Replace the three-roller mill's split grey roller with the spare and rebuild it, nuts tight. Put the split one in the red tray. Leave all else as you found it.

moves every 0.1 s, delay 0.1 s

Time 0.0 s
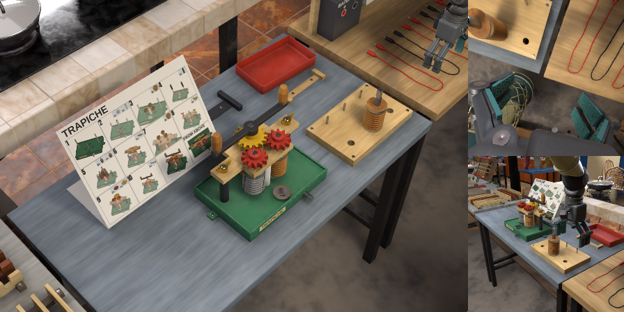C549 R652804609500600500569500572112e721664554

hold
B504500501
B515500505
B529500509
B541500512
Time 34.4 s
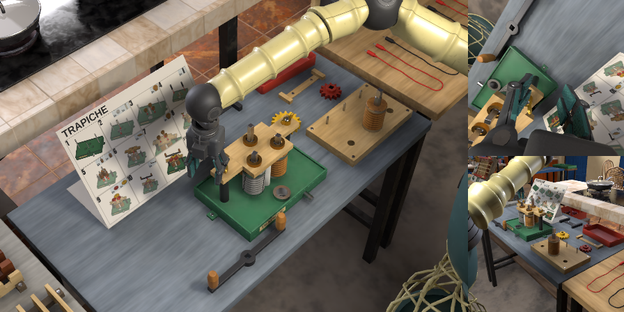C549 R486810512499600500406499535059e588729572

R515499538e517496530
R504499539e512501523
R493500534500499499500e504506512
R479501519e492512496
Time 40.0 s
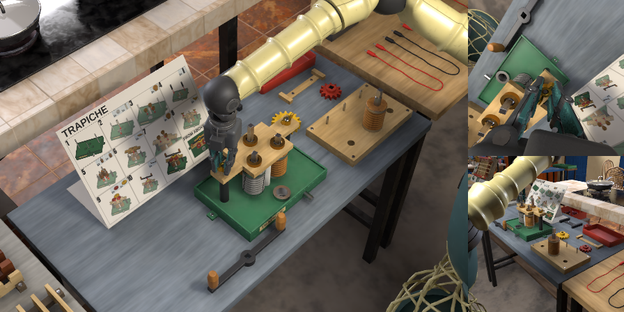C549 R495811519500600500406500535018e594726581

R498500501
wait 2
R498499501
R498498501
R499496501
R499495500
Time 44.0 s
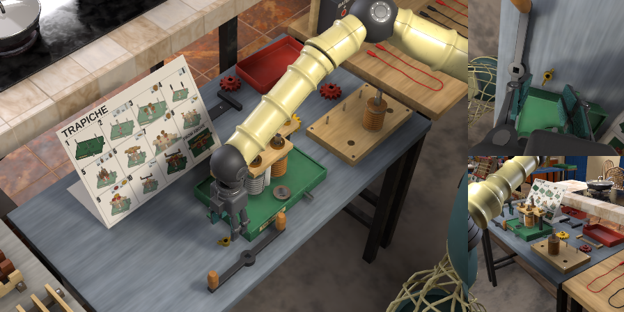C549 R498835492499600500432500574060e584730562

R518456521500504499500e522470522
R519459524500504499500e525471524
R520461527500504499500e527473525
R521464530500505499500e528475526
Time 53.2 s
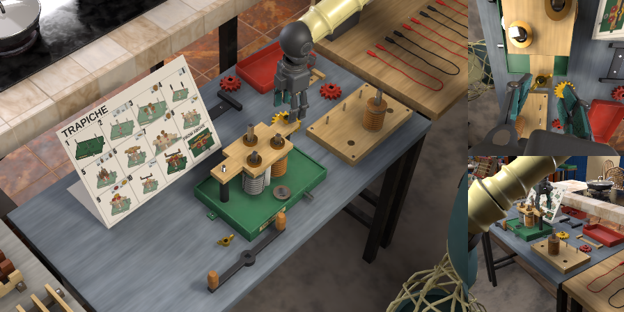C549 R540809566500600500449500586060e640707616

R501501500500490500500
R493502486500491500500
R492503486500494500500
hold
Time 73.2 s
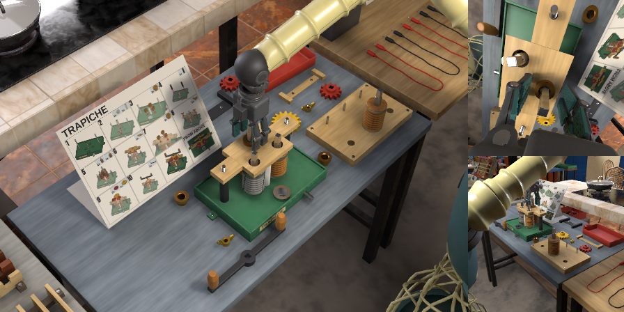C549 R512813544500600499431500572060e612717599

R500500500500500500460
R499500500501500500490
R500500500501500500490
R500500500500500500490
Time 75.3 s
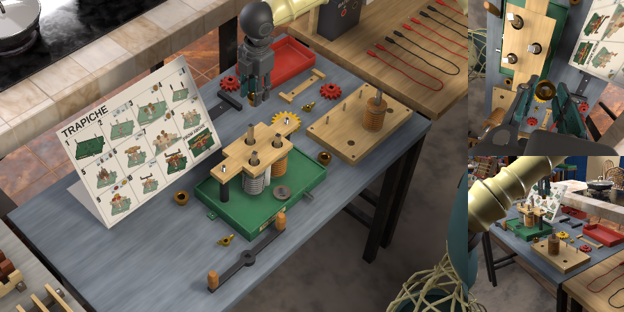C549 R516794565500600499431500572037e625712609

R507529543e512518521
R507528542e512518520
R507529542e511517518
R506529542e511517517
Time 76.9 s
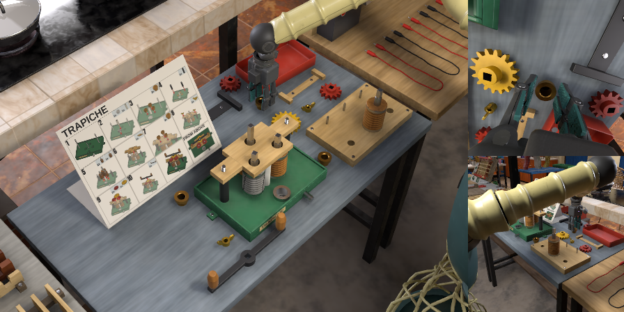C549 R524848615500600499431500572053e634742630

hold
hold
hold
R503486496
R508472491
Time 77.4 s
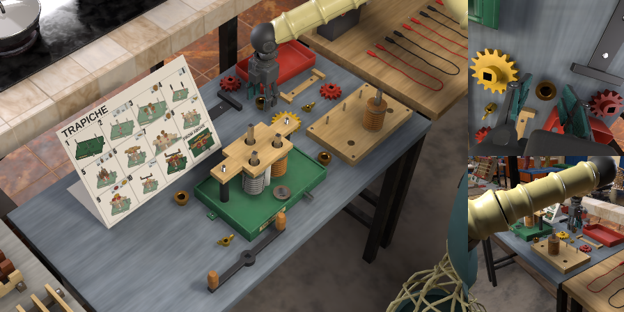C549 R524847615500600499431500572060e634742630

R516466481e515476501
R523467472501500499512e519476502
R524468468
R521469465
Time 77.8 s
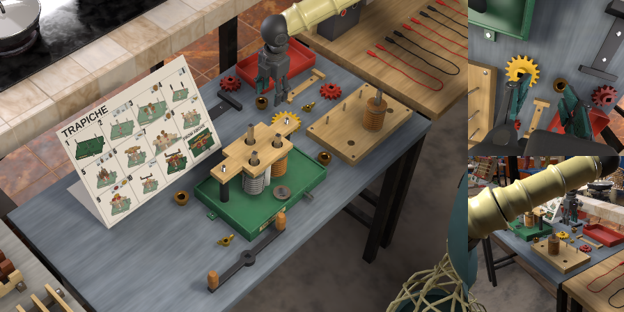C549 R532833605499600500431499572070e640733631

R518469463
R514469462e507479494
R510469460
R506470459
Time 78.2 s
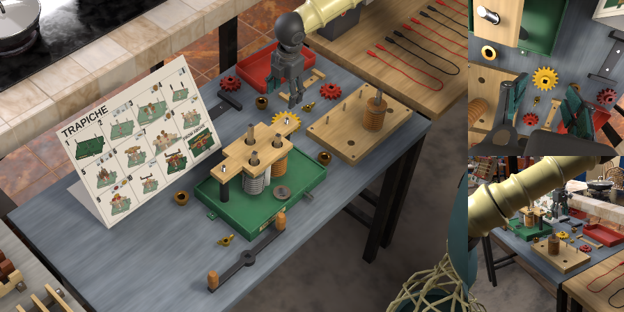C549 R539819589499600501431499572072e645721628

R501473456
R496476454e487485483
R491485453e480491482
R489497455e475495480
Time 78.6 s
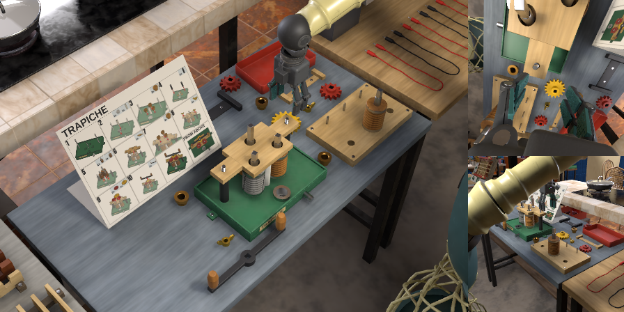C549 R538807570500600501431499572072e642712621

R491515468499500500500e477503486
R494527484e483511495
R498525496
R500515500499500500460
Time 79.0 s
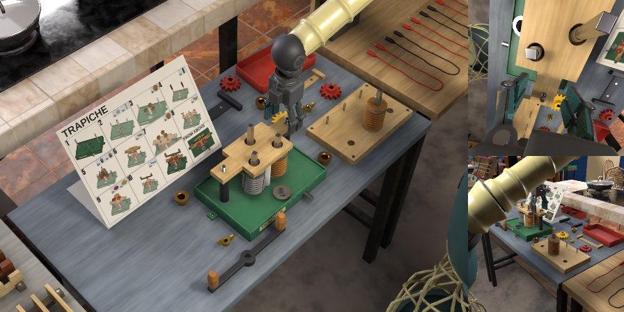C549 R535815558500600500431500572072e632713615

R500506500500500500460
R500502500500500500460
R500500500500500500460
R500500501500500500490
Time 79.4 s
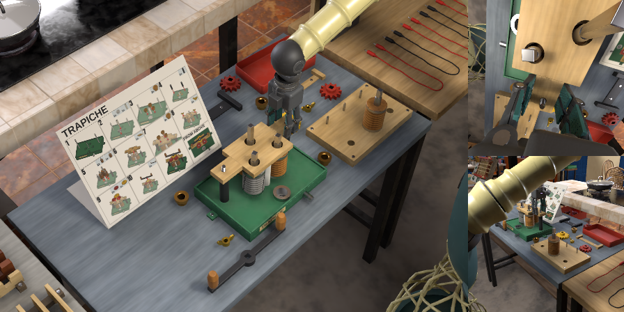C549 R535817558500600500431500572047e631714615

R500500500500500501490
R500500500500500501490
R500500501500500500500
hold
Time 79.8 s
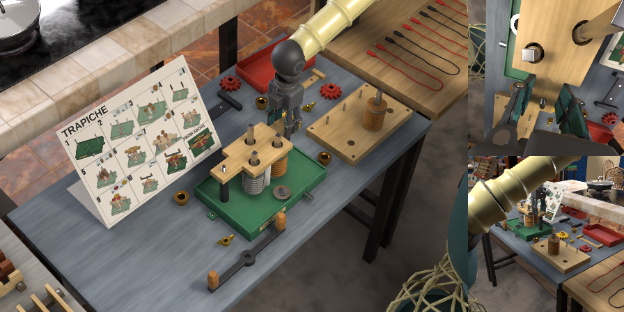C549 R535817558500600500431500572048e631714615

hold
R500498500500500501500
R500496499499500501500
R500492499
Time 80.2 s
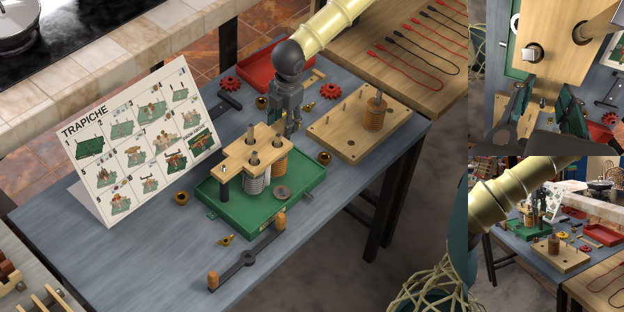C549 R535817558500600500431500572048e631714615

R500488500
R500486500
R500484499e506497502
R500482499e506496502
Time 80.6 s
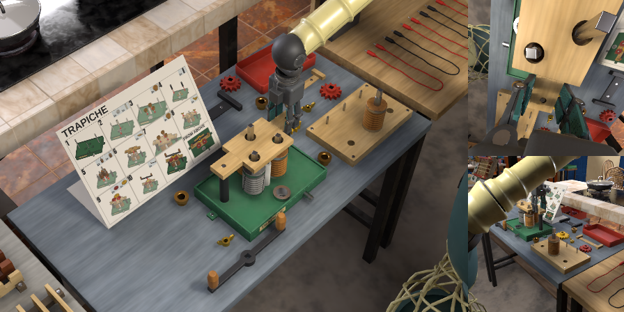C549 R535812558500600499431500572048e632712615

R500479500499500501500e507493500
R500473499e508490499
R500468499e509489498
R500462500e510487497
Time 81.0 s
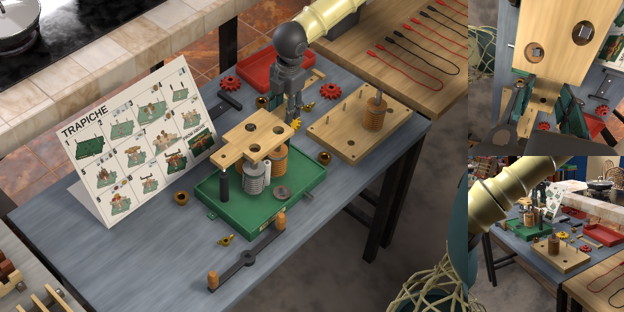C549 R535802558499600499431500572048e635709615

R498461497e508487496
R489469489e495490489
R479482479e481495482
R471497472e471501478
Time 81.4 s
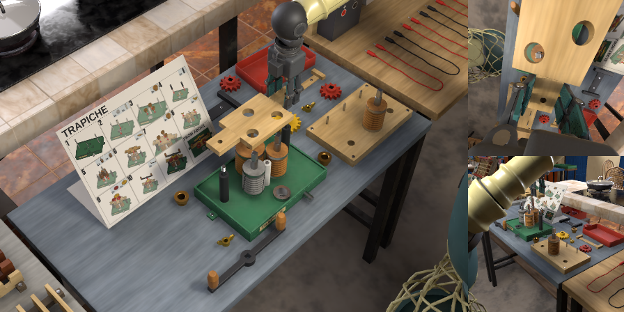C549 R532787555499600499431500572048e637703612

R468508469e466506476
R468512469e465509475
R468512469e466511475
R468512468e467512474
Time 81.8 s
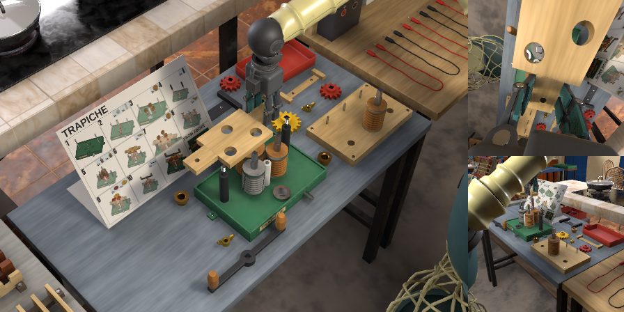C549 R518791542500600499431501572048e622705601

R468512468e468513473
R468512468e469514473
R468512469e469515471
R468513469e470516470
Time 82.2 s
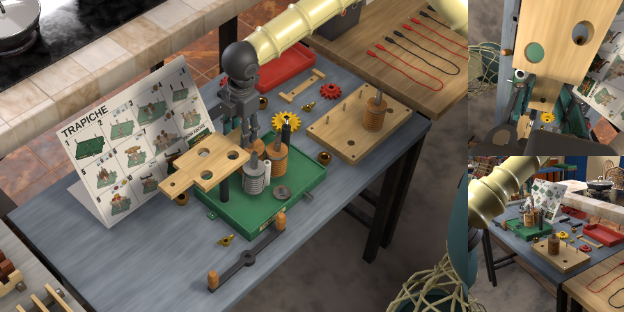C549 R503796528500600499431501572048e607711588

R468514469e471518469
R468513469e472518467
R469515470e473521467
R473523474e477523473
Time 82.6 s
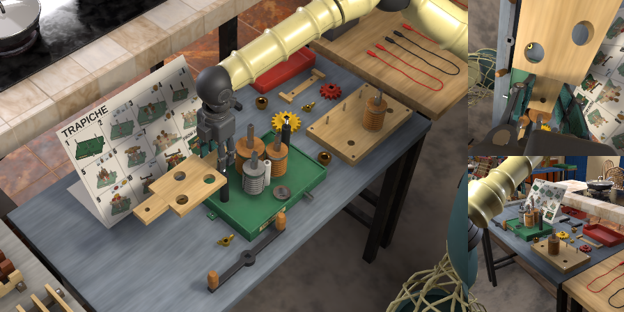C549 R489802515500600499431501572048e594719573

R478532478e480525478
R483538484e482527483
R487541487e484528487
R488543489e486527488
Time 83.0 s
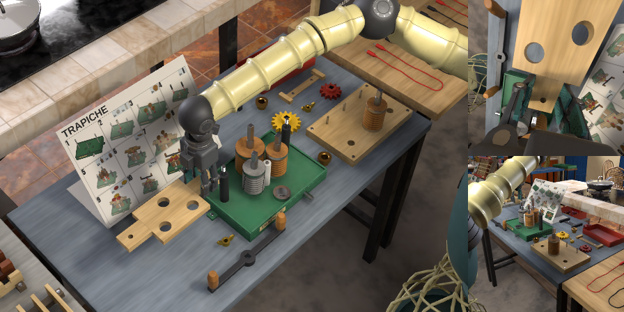C549 R480817506500600499431501572048e584730562

R488543490e486528487
R490544491500500501500e488529488
R492545492e490529490
R494542494e492527493
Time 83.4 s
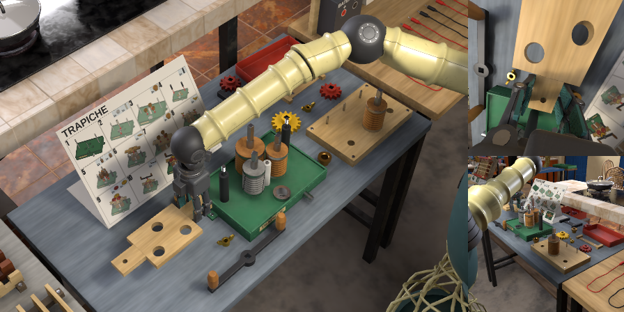C549 R475836501500600499431501572048e578743555

R497538497e494523496
R498528499e496517498
R500518500500500501524
R500507501
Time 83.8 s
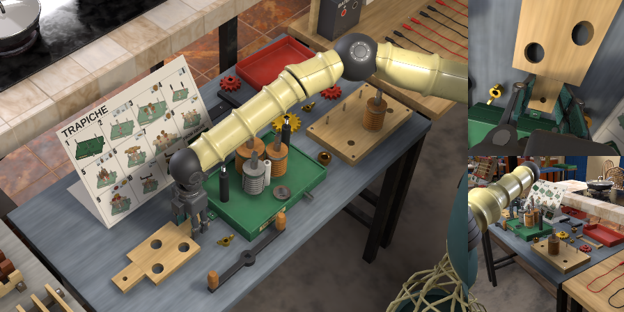C549 R473851500500600500431500572048e575754552

hold
hold
hold
hold
R501486500
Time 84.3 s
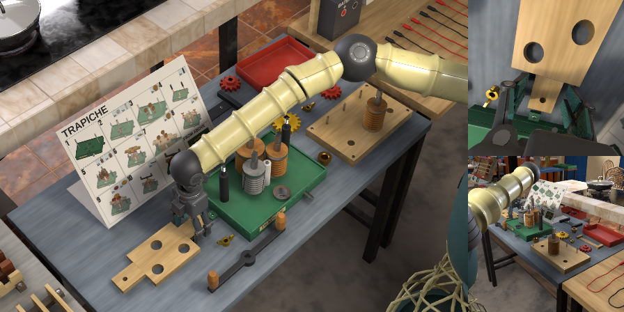C549 R473852500499600500431500572072e575754552

R502470501
R506459503500499500500e507476510
R510455504500497500464
R514454508500496500500
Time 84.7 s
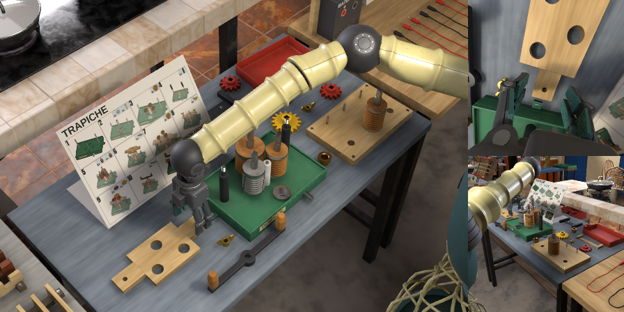C549 R475841500499600500430499572072e577747554

R519455512500496499500
R523457513500495499500e518470525
R524458514499494499500
R526460516499494499500
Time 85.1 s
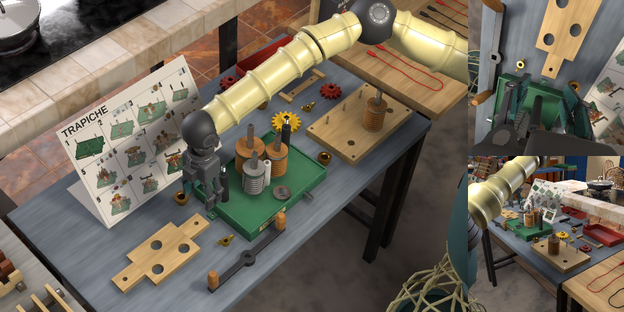C549 R482821505498600500426499567053e584732563

R528463517500493499500
R533470519501492499500e525476529
R537478522500491499500e527480534
R540488525500490498500e528484536
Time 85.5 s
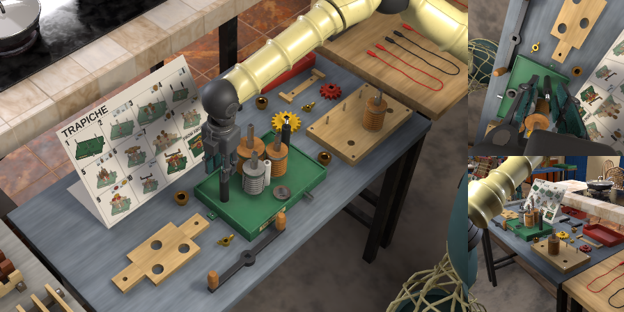C549 R495805512498600500419499559036e595719575

R539496524500491498500e527489534
R528510516500494499500e517498524
R515520509500496499500e506507514
R506519504e499508506
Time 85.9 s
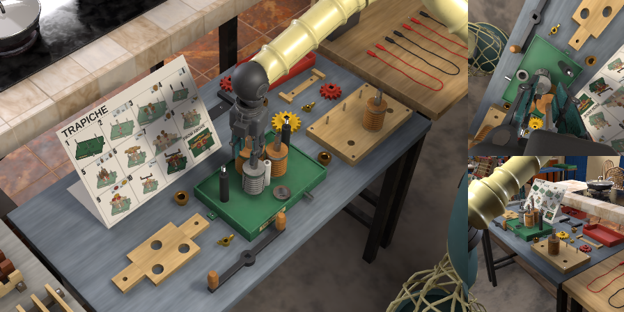C549 R511803521499600500412499548036e606714589

R503512501e498505502
R502505500
hold
hold
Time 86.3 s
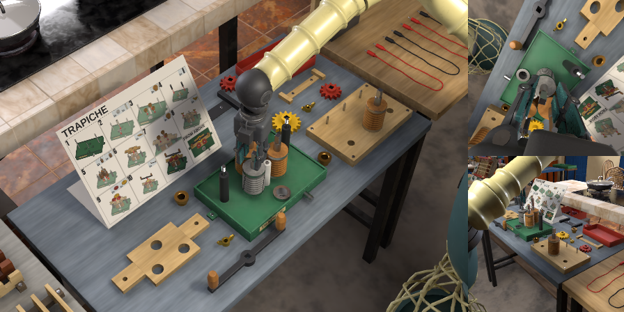C549 R512809522500600499412500547036e605716590

R500501500500500500464
hold
hold
hold
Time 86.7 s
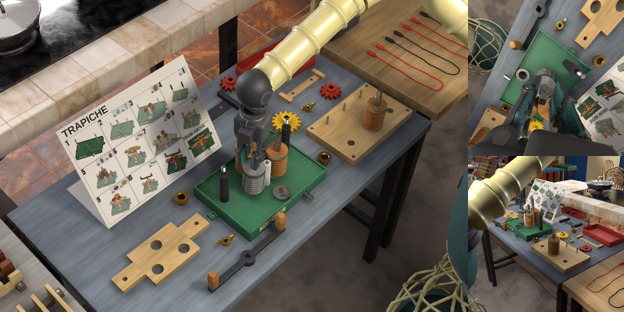C549 R513810522500600499412500547017e605716591

hold
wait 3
R500490499
R500478499
R500467498e506487497
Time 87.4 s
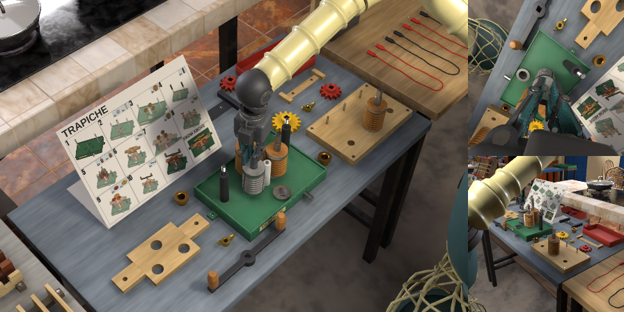C549 R512809522500600499412500547013e606716590

R500459496e506486496
R499453497e508483495
R501450501501500500500e511480495
R506451510501501500500e515480500
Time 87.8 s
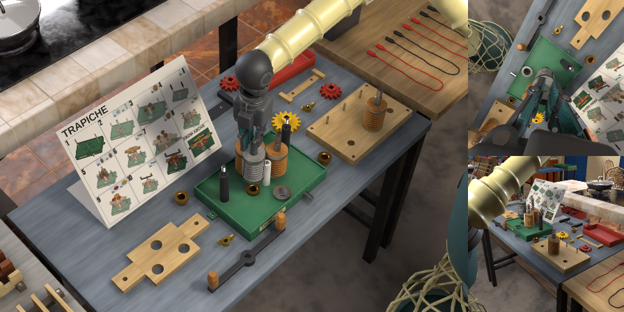C549 R512792521500600499412500547013e609709589

R509452519501502499500e519480505
R511454524501502499500e521482508
R512458526501502499500e522484509
R515470532502503499500e523488514
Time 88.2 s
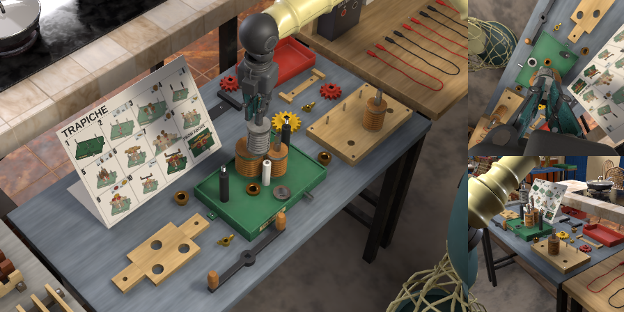C549 R515772528501600501413500549013e617701591

R518485539502503499500
R519500545502503498500
R518508547502504498500e522503524
R516512546502504498500e521507525
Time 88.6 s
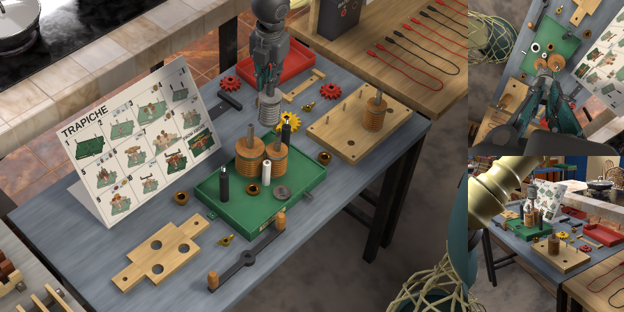C549 R523765545503600503415501553013e628698599

R516513546502504498500e520507523
R516512546502504498500e520506521
R515511546503504498500e519506520
R513511546503504498500
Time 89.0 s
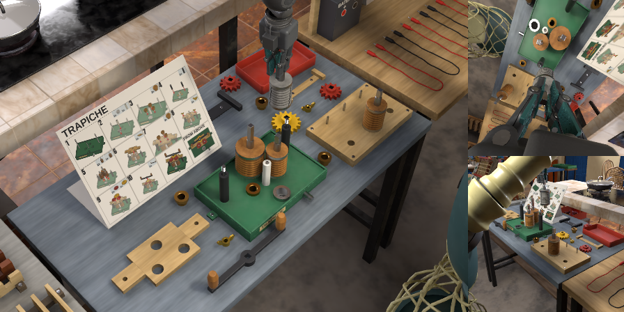C549 R530771566505600505418501558013e637701610

R512512546502504498500
R511512547502503498500e516510517
R511511547503503498500e515511516
R510512547503504498500
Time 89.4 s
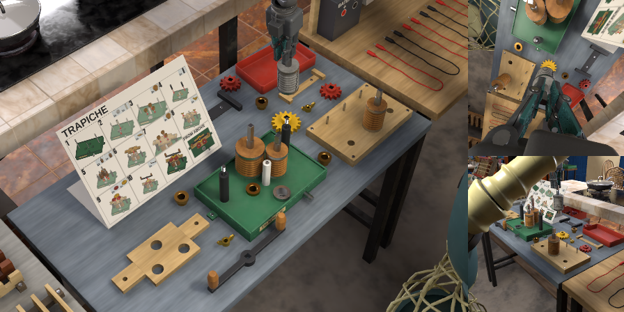C549 R536777586508599508422502562013e645705618

R508512547502504499500
R507511547502504499500e510510513
R507511548502504498500e508512512
R506512548503504498500e506511510
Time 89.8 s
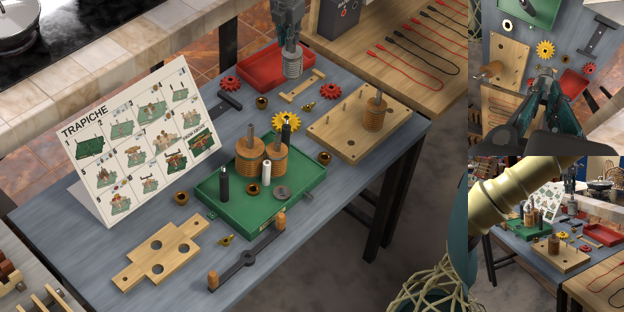C549 R540783608510599510426501567013e651709624

R504512547503504498500
R503511547503504498500
R503511548502504498500e501512507
R502511548503503498500e499514507
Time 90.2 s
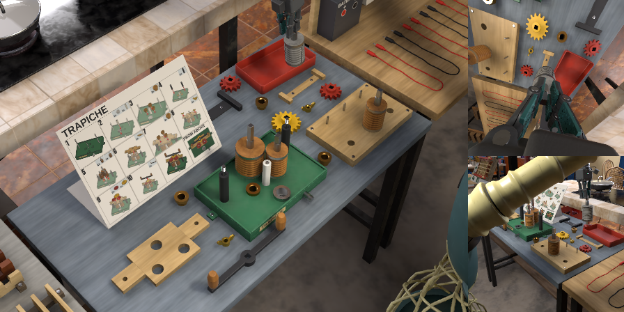C549 R543790629514598512430501571013e654714628

R501512548503503498500
R499511547503504498500
R499511546503504499500
R498509540503503499500e491513502
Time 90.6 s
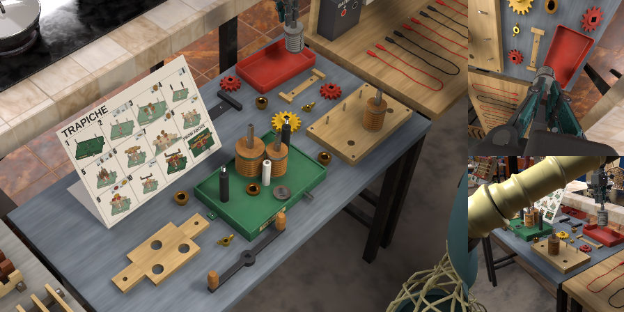C549 R544796651517598513434501575013e652720631

R498506532502502499500e491513502
R498503517502501499500
hold
hold
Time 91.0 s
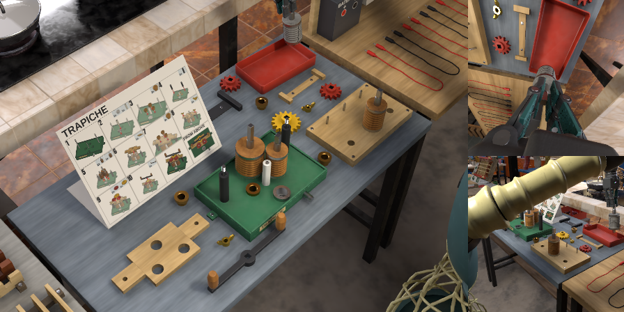C549 R544800666519597514437501578013e649726632

hold
hold
hold
R500508499501500499500
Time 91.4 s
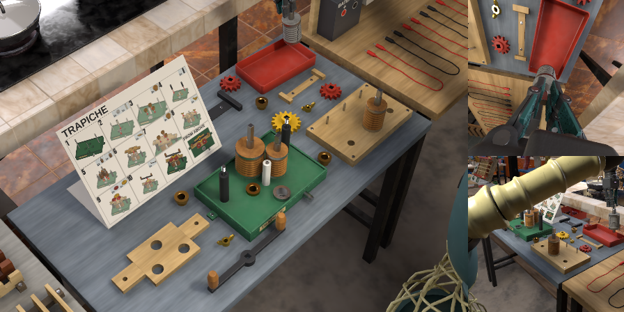C549 R543800666519597515437500578013e649725632

R499520499501500498500
R499528500
R499527500e497514504
R501520499e499512504
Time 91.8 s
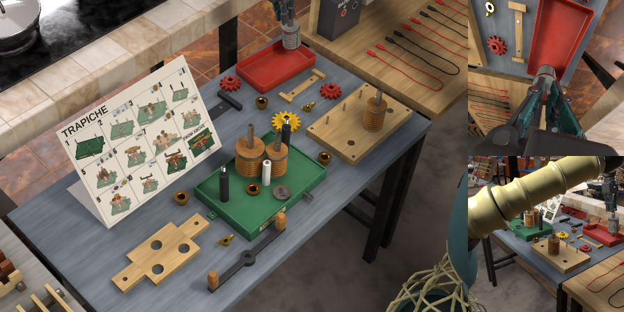C549 R543809666520597515437501578013e647728632

R500512498e498506501
R492504493499500501500
R485504486498500503500
R481507483497500505500
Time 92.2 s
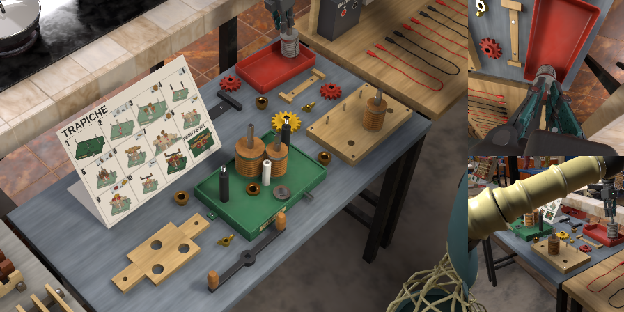C549 R542815665519597515437501578013e646732633

R480509482495500505500
R480513483495500505500
R479516483495500506500e494515502
R481519484495500506500
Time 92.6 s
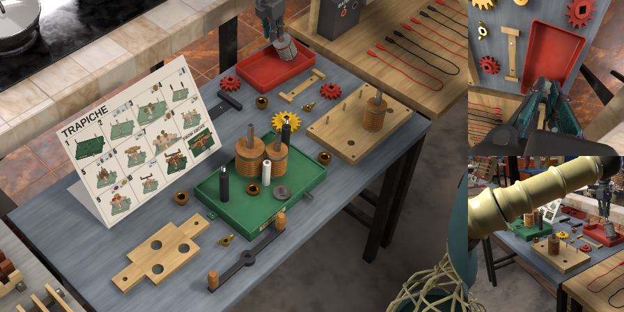C549 R533819657513599510437501578013e641735632

R483520486495500506500
R486520487495500506500
R487519489496500506500
R492520493497500504500
